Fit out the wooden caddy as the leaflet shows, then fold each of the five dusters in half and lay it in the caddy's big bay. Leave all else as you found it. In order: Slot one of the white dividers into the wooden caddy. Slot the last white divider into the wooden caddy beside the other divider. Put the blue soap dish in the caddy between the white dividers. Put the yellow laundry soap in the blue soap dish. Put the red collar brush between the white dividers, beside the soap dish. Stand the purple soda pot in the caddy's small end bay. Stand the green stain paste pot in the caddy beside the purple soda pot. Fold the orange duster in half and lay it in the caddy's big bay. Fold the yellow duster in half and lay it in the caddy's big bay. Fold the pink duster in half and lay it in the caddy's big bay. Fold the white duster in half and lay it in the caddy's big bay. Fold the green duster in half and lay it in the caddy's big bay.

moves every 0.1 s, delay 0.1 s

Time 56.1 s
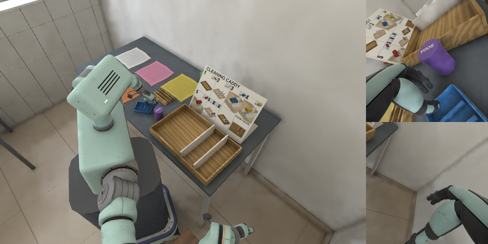C550 R544711295500600500595500532080t513490603i518589604m503590605e468650239 L446752491500600500402500519024t512479604i518442605m503442606e359698466

L500511500
L500505500
hold
hold
hold
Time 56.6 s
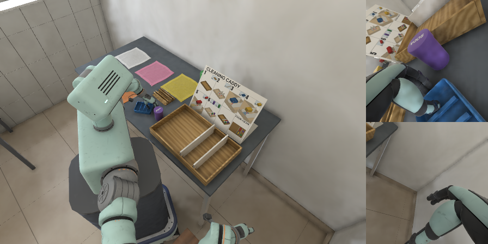C550 R544711295500600500595500532080t513490603i518589604m503590605e468651239 L446757491500600500402500519024t512479604i518442605m503442606e360700465

Lt500495500i500504500m500506500
hold
Lt500495500i500504500m500506499
Lt500496500i500504500m500506499
Lt500496500i500504500m500506500
Lt500496500i500504500
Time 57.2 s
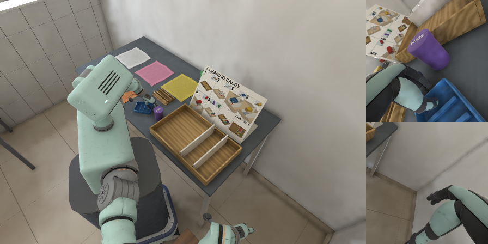C550 R544711295500600500595500532080t513490603i518589604m503590605e468650239 L446757491500600500402500519010t513473604i518448605m503451605e360700465

Lt500496500i500504500m500505500
Lt500495500i500504500m500506500
Lt500495500i500504500
Lt500495500i500505500m500501500
Lt500500499i500505500
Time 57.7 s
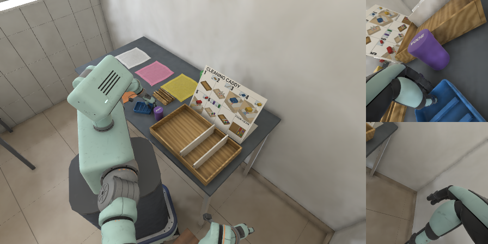C550 R544711295500600500595500532080t513490603i518589604m503590605e468650239 L446757491500600500402500519001t513468605i518454605m503456606e360700465

Lt500497499i500502500m500503499
Lt501487495i499506497m501507497
Lt503476490i498512494m501511495
Lt504470484i498516490m501512493
Lt504471485i499516491
